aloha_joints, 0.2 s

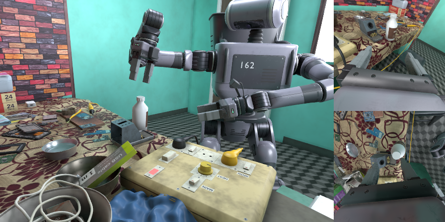R joints 93 85 -64 111 -94 114 145, 360 -482 956, 15 -20 -97, -82 52 -23, 60. L joints 80 -1 -102 84 -38 6 -62, 363 -254 837, -5 -96 -26, -100 5 0, 94. Torso joints 233. Camera 1110 -328 1053, -96 -7 -28, -8 100 3
[1.396, -0.018, -1.774, 1.474, -0.672, 0.109, -1.079, 1.00, 1.621, 1.478, -1.113, 1.929, -1.645, 1.988, 2.531, 0.64, 0.233]

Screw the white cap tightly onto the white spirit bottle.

done
